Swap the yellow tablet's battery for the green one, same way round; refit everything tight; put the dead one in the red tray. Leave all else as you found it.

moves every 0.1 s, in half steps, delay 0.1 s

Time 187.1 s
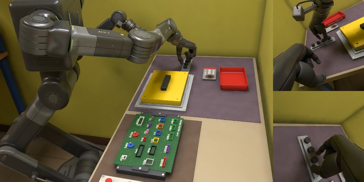C532 R545650554502600501590498544016t515525625i515568626m506544575r490540566l478539560e493590469 L501640572517596477403520514016t515475624i515432625m506457575r490460566l478460559e401635587

R498510499
hold
hold
hold
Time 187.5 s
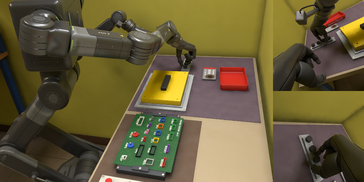C532 R545652554502600501590498544016t515525625i515568626m506544575r490540566l478539560e492591470 L501640572517596477403520514016t515475624i515432625m506457575r490460566l478460559e401635587

hold
hold
R501498498
L502498496
R501498498
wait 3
Rt500507500i500493500
hold
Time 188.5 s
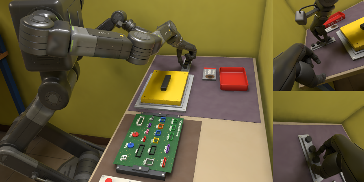C532 R545652554502600501590498544016t515525625i515568626m506544575r490540566l478539560e492591470 L501640572517596477403520514016t515475624i515432625m506457575r490460566l478460559e402635587

Rt501506500i501492500
Ri501494500
Rt501505498i501494498m500500499r500500499l501500499
Rt500509497i501491497m500500497r500500497l501500497
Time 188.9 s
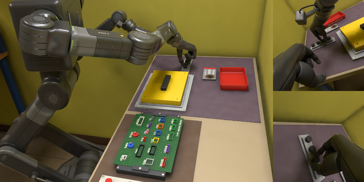C532 R545652554502600501590498544007t515530625i515562627m506544575r490540566l478539560e492591470 L501640572517596477403520514016t515475624i515432625m506457575r490460566l478460559e402635587

R499498497i501492497
R499494497t501510498i502491498m500500497r500500497l500500497
R499490497i501491497m500500497r500500497
R499484497m500500497r500500497l500500498 L499496497
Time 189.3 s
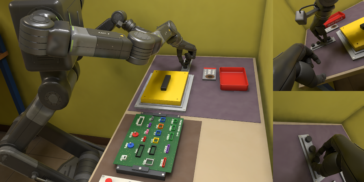C532 R545651554502600501590498544006t514531624i516561626m506544572r490540563l479539557e492591470 L501640572517596477403520514016t515475624i515432625m506457575r490460566l478460559e402635587

R499478497m500500497r500500497l501501498
R500470496
R494462481500502500500m500500497r500501498l500501498e514480474
R489456453500510500500e522480448
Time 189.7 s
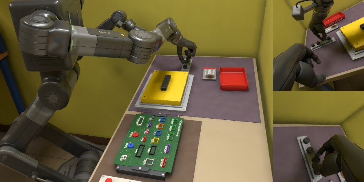C532 R545648554502600501590498544006t515531625i515561626m507544568r490540560l479540554e493590469 L501640572517596477403520514016t515475624i515432625m506457575r490460566l478460559e402635587

R482460424500516500500e522488423
R478472403502522501500m500501498r499501499l500501499e518496409 L499498497
R473482392500524500500 L505498491
R471490391500520500500 L518498480501498503500
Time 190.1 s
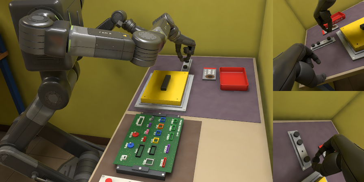C532 R542640541502600501594497535007t515531625i515561626m507544565r490541558l479541553e497587454 L501640572517596477403520514016t515475624i515432625m506457575r490460566l478460559e402635587

R472492393499516502500 L538496459502498508500e564518492
R474498394499512502500 L560496437502496513500e600524484
R474500394499510502500 L575494422501496514500e621522475
R473502392499508502500 L580494416501496514500
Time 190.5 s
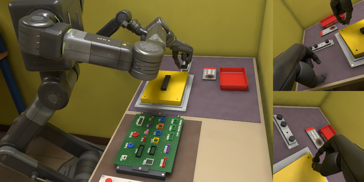C532 R536638519503600501597497523007t515531625i515561626m507545564r490542558l478542552e497588434 L508639565512597478402515513016t515475624i515432625m506457575r490460566l478460559e413638586

R471498395499508502500e477494405 L579494423502496513500
R471498395500508500500e472490407 L578496438502494513500
R470498397500508500500 L575498473501490510500
R472498398499508502500 L572502519502486505500
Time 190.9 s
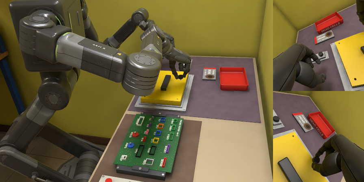C532 R531639498503600501598497517007t515531625i515561626m507545564r490542558l478542552e492588414 L524639550503598480401505509016t515475624i515432625m506457575r490460566l478460559e438640579

R472502405499506502500 L569508554500484500500
R476506418500506500500 L570508573500482500500
R483510440e465494451 L567510573501482498500
R491512467 L564512570501484498500
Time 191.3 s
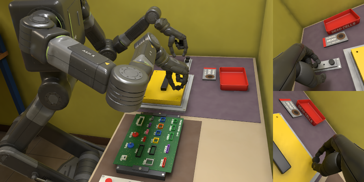C532 R526639478503600501599497513007t515531625i515561626m507545564r490542558l478542552e483587397 L539641557502598480400502499016t515475624i515431625m506457575r490460566l478460559e449637579

R495512488 L549522557501488498500
R496506498499500502500 L531530535500492500500
L514536517
L503534506
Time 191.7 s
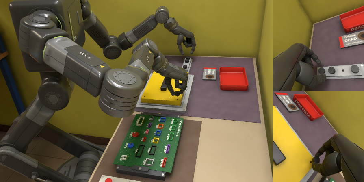C532 R525642474502600501599498512007t515531625i515561626m507545564r490542558l478542552e480587393 L549645569504598480401502490016t515475624i515431625m506457575r490460566l478460559e454634581

L497528501
L496516498
L496508498
hold
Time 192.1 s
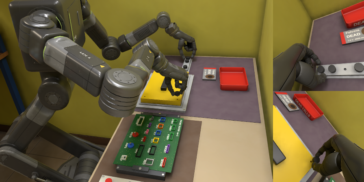C532 R525642474502600501599498512007t515531625i515561626m507545564r490542558l478542552e480587393 L550651570504598481401502489016t515475624i515431625m506457575r490460566l478460559e452635580

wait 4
R497498501
L497496501
hold
hold
hold
Lt500495500i500505500
hold
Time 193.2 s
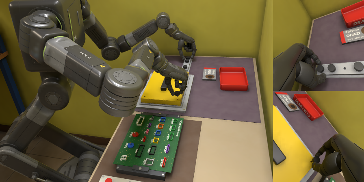C532 R524642474502600501599498512007t515531625i515561626m507545564r490542558l478542552e480587393 L550652570504598481401502489016t515475624i515431625m506457575r490460566l478460559e452635580

Lt500495500i500505500
Lt500496500i500505500
Lt500497500i500505500
Lt500500499i500502500
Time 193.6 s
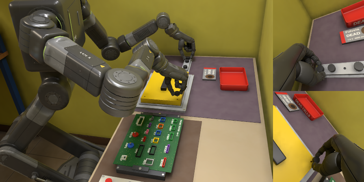C532 R524642474502600501599498512007t515531625i515561626m507545564r490542558l478542552e480587393 L550652570504598481401502489008t515470624i516437626m506457575r490460566l478460559e452635580

Lt500495498i500505498m500500498r500500498l501500499
Lt501493498i501507497m500500497r500500497l501500497
R499502502 Lt500492499m500500497r500500497
R499506502501502503500 L498494499m500500497r500500497l500500498
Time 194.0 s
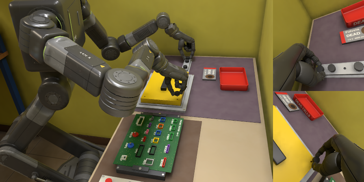C532 R524642474502600501599498512007t515531625i515561626m507545564r490542558l478542552e480587393 L550652570504598481401502489007t515470624i515439625m506457573r490460565l479460558e452635580

R500512500502502505500 L498488499i501506499m500500497r500500497l500500498
R500514500502500505500 L500482500t501493498m500500497r500500497l500500498
R500514500 L498476499
R497512501502500501500 L495468497m500500497r500499498l500499498
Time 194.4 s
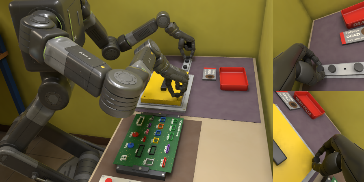C532 R525644474499600501599501511007t515531625i515561626m507545564r490542558l478542552e480588394 L550650570504598481401502489006t515469624i516439625m506456569r490460561l479460555e452635580

R498506499t502510497i501492498r500501499 L484462484499502497500
R498502499 L463460464499508497500
Rt502509498i501493499 L443464441500514500500m500499498r500499498l500499499
Rt502507498i501495499m500499501r500500501l500499501 L428474424500518500500
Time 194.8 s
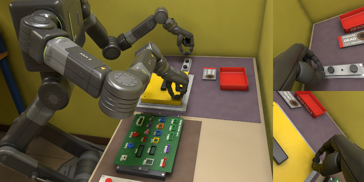C532 R525646475499600502599501511007t515531625i515560626m507545564r490542557l478542552e480589394 L547643566505598480400503491006t515469624i516439626m506456566r490459559l478459553e452635580

Rm500499502r500499502 L421484415500520500500
Rm500499503r500499502l501499502 L420488417499522502500
Rt501508498 L428490428499526502500
L437492445499530502500e473508494
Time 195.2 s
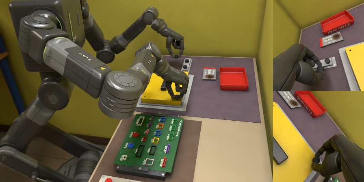C532 R525646474499600502599501511007t516530625i516561626m507544566r490542559l478541553e480589394 L532639550502598480400503505007t515469624i516439626m506455565r490459557l478458553e445638578

L444496460500534500500
L448498469500536500500
L451498473500538500500
L453498474499538502500
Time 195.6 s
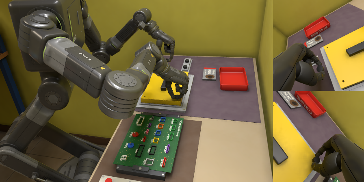C532 R525646474499600502599501511007t515531625i516561626m507544567r490541560l479540554e480589394 L519639541498598480404503527007t515469624i516439626m506455565r490459557l478458552e439639578

L456500476499536502500
L460506478499532502500
L470510484500524500500
L484514491
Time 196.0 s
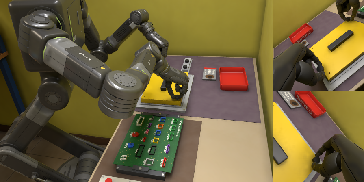C532 R525646474499600502599501511007t515531625i516561626m507544567r490541560l479540554e480589394 L510639536492598482414503550007t515469624i516439626m506455565r490459557l478458552e437639582

L495512497500504500500
hold
hold
hold
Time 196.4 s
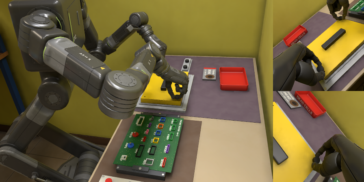C532 R525646474499600502599501511007t515531625i516561626m507544567r490541560l479540554e480589394 L508641535491598482417503555007t515469624i516439626m506455565r490459557l478458552e435639583

hold
L498504499
L496510498499500497500
L496514498
L498516499499500497500t502494499r499499500
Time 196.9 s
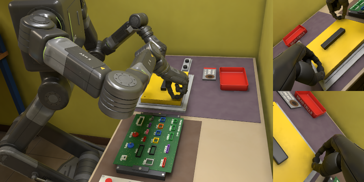C532 R525646474499600502599501511007t515531625i516561626m507544567r490541560l479540554e480589394 L508643535492598482417504555007t515469624i516439626m506455565r490459557l478458552e434639583

L498514499501500498500
L498510499
hold
hold
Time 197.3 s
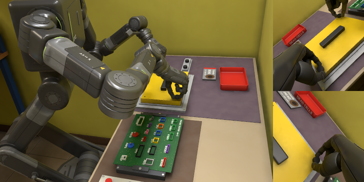C532 R525646474499600502599501511006t515531625i516561626m507544567r490541560l479540554e480589394 L508646534493598482417504555007t516469624i516439626m506455565r489458558l478458553e431639583

hold
R500498504497500496500t501504499i500497499 L496498498499500502500t500497499i500503499
R500498512498500492500t500501500i500499500 L490498497500500504500t500501500i500501500
R510498524t500499500i500501500 L474498493i500499500
R515496531499500497500t501499500i500502500 L466498488t500502500i500499500e477506492
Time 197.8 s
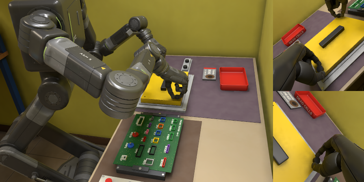C532 R525646475501600501599499511007t515530625i516561626m507544567r490541560l479540554e480589395 L507646534492598482417503555008t516469624i515437626m506455565r489458558l478458553e431639583

R488496521t501498500i500504500 L495500477t500503500i500499499e503508479
R453498499t500497500i499505500m500500501r500500501 L538498473t500504500i500497500m500500501r500501501l500501501
R460500457t499498500i499505500m500500502r500499503l500499502e471490457 L558498507t500502500i500497500m500500502r500500503l500502503
R494498428i499502500m500501503r500498503l500499504 L549498548m500503505r500500504l500500503
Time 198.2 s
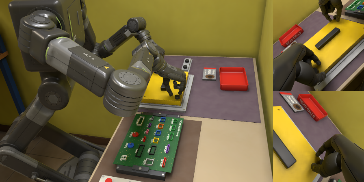C532 R522646479503600500599497511012t516527625i516564626m507544568r490541560l479540554e482591398 L507646530491598482417503555012t516472624i515435626m507455565r490458558l478459553e432640579

R535498441m499501503r500498503l500499504 L510498565t497499500m500502505r500500504l500500503
R556502474t500501500i499491498m499500504r500500502l500500502 L470496550t491493499r500500502l501500502
R544498536i500496499r500500502l500500502 L442500498m500500502r500500502
R507498570i500499499m500500502e542512560 L448500453t500499500m500500502r500500502l501500501
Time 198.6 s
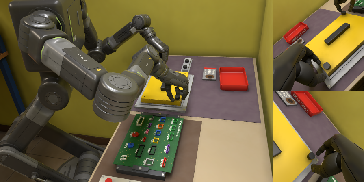C532 R526646470502600501599497511014t515527625i515567626m506544572r490539564l478539558e478588391 L510646539491598482417503555013t515473625i515433626m507458570r490458562l478460557e432639585

R464498558m500500501r500500502e524512539 L488500434m500500502l500500501
R442496523t513507500l501500500 L529500452i501509499m500499502
R458498463 L555496503i500503499r500501501l500501501
R493500430t501501499m500500501 L549498548e532490516
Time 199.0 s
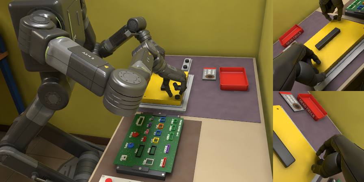C532 R522646479503600500599497511013t515526625i515566625m506544574r490540566l478539560e482590397 L507646530491598482417503555012t515472625i515433626m507457573r490458564l478460558e432640580

R535500441t499500500 L510498565m500499501r500501501
R559502468i498492499 L471496553t490494498i500499500r500501501l501500501
R542498535i499496500e533498539 L443500496t497497499
R505498569i500499500 L449500451
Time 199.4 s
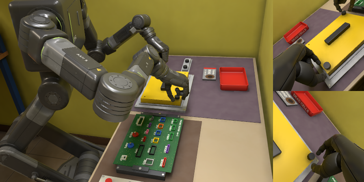C532 R526646470502600501599497511013t515527624i515567625m506544574r490540566l479539560e478588391 L509646540491598482417503555013t515473624i515434625m507456574r490460565l478461559e432639585

R464498558 L488498434
R442496523t514506500 L529500452i501509499
R458498463 L557498504i500503500
R493500430t501501500e459480441 L549500548i500501500e532490517
